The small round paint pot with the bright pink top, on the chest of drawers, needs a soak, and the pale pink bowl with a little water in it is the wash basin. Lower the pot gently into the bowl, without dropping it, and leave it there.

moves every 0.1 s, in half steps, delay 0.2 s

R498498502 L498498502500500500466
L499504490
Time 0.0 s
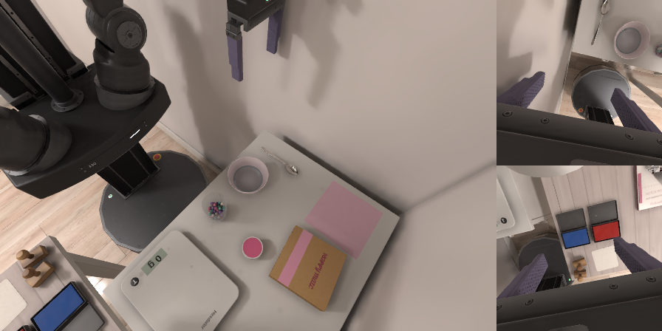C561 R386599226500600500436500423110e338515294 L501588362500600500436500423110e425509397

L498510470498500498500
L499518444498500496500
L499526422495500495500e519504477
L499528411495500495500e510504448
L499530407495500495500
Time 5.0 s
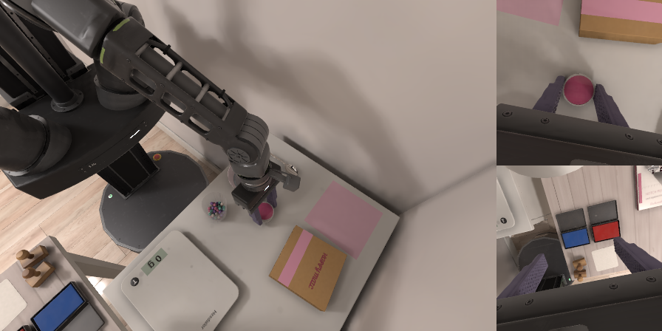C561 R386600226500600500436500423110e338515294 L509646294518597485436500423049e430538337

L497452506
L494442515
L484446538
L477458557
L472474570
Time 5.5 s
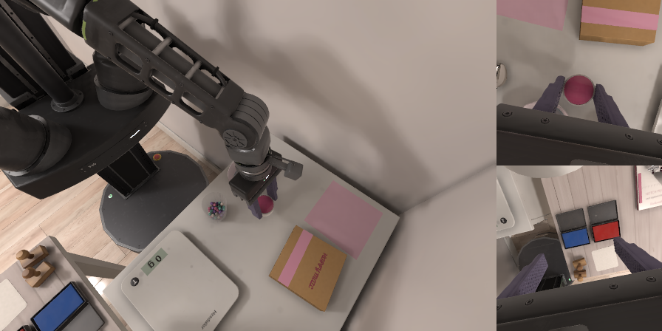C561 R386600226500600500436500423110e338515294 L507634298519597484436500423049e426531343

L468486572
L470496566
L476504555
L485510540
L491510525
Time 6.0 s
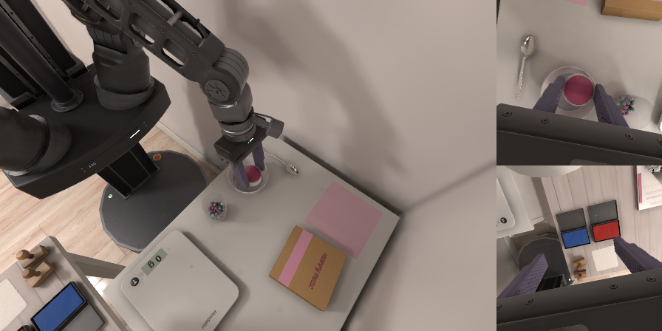C561 R386600226500600500436500423110e338515294 L500630316518597484436500423049e420521354

L495506513
hold
hold
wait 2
L500508502
L498516502
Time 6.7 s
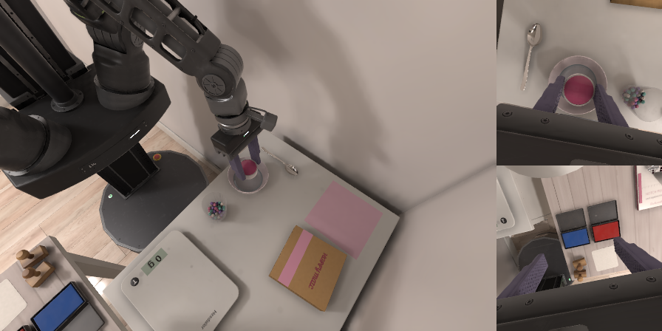C561 R386600226500600500436500423110e338515294 L498632319518597485436500423049e420520355

L498524502
L500528502
L500528504
L500526502
L498524502
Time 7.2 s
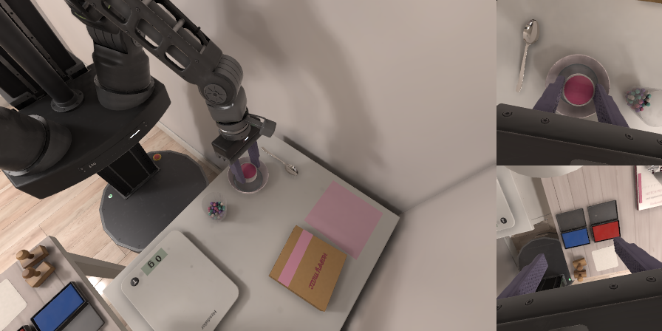C561 R386600226500600500436500423110e338515294 L498638319518597485436500423049e423522353

L500520502
L498514502
L500508502
L498506502
L498504502
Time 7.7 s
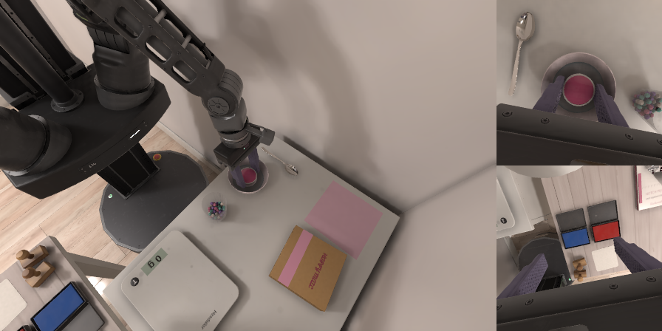C561 R386600226500600500436500423110e338515294 L498644319518597485436500423049e426523352

hold
L500500502
hold
hold
hold
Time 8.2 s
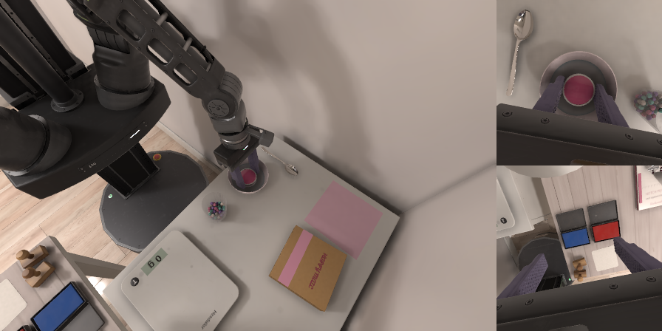C561 R386600226500600500436500423110e338515294 L498645319518597485436500423049e426524352

L500498504500500500510
L500498504500500500504
hold
hold
L500496502
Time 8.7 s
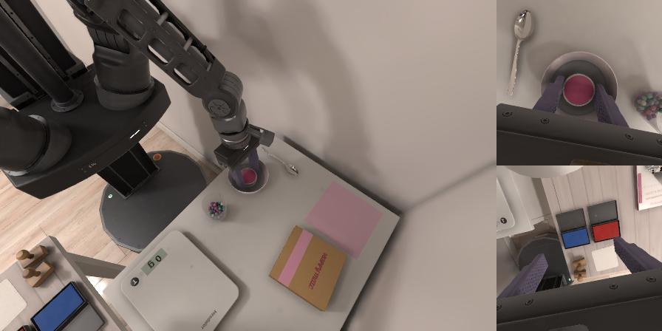C561 R386600226500600500436500423110e338515294 L498645319518597485436500423051e426524352

L498484502
L498468502
L495448505
L491434509
L484426516
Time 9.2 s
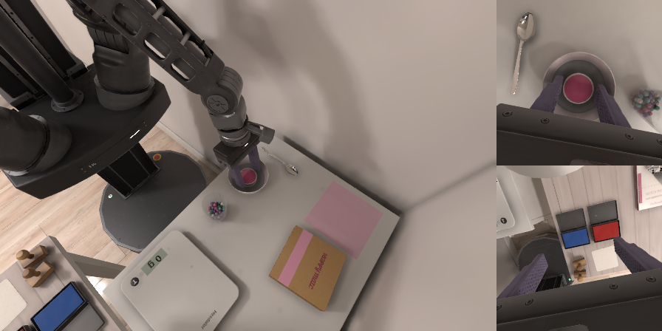C561 R386600226500600500436500423110e338515294 L498640319518597485436500423053e422521354

L475424525500500500523
L462430537
L455440544
L461456541e444490539
L471472530
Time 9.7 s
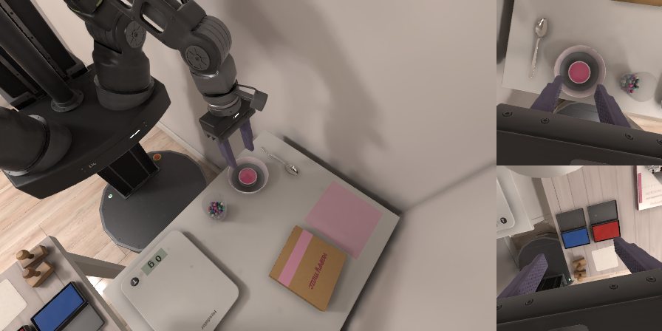C561 R386600226500600500436500423110e338515293 L491620325519597484436500423057e408514367

L484486516
hold
hold
hold
hold
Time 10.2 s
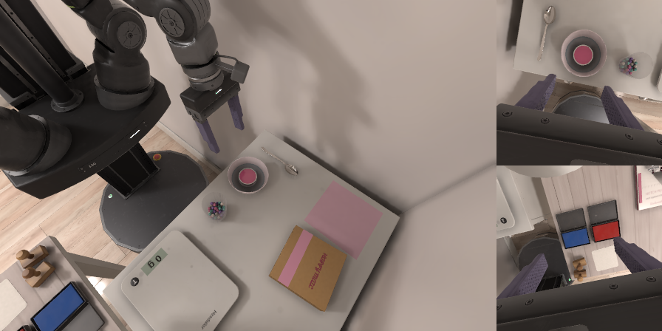C561 R386600226500600500436500423110e338515293 L486615330518597484436500423076e402514371

hold
hold
hold
hold
hold
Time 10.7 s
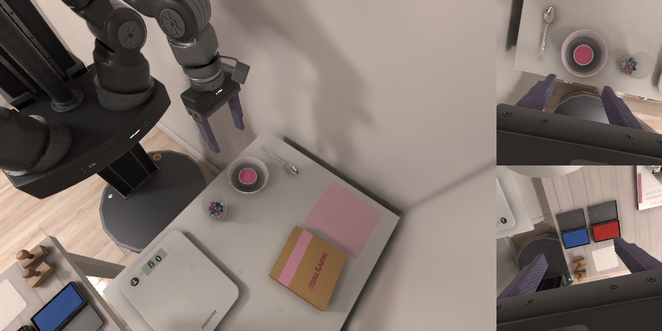C561 R386600226500600500436500423110e338515293 L486615330518597485436500423076e402514371

hold
hold
hold
hold
hold
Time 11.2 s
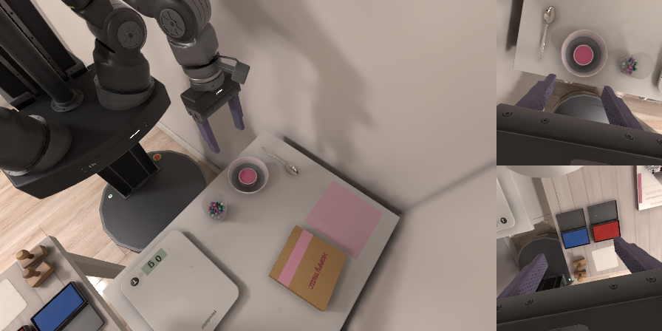C561 R386600226500600500436500423110e338515293 L486615330518597485436500423076e402514371

done
